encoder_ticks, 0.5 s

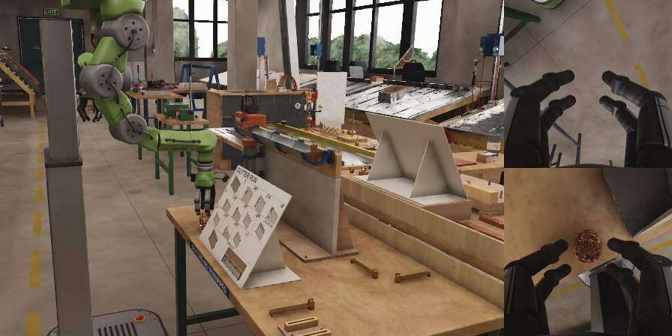R joints -17 -31 47 66 150 99 -73, 360 -110 88, 0 0 -100, -51 -86 0, 48, tips 18 -32 147, 18 32 147, -18 32 147, -18 -32 146. L joints 97 -22 85 52 116 152 -15, 31 591 352, 0 0 -100, -82 57 0, 33, tips 19 24 146, 18 -25 147, -18 -24 147, -18 24 147. Torso joints 826. Base. Camera -164 -1776 647, 38 90 -22, 92 -39 2
1855,1698,2585,2795,3755,3173,1217,48,18,-32,147,18,32,147,-18,32,147,-18,-32,146,3152,1795,3014,2635,3371,3777,1872,33,19,24,146,18,-25,147,-18,-24,147,-18,24,147,826,0,0,2048

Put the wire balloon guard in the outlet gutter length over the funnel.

1854,1730,2542,2765,3780,3115,1243,48,18,-32,147,18,32,147,-18,32,147,-18,-32,147,3152,1795,3014,2635,3372,3777,1871,33,19,24,146,18,-26,147,-18,-23,146,-18,24,147,826,0,0,2048
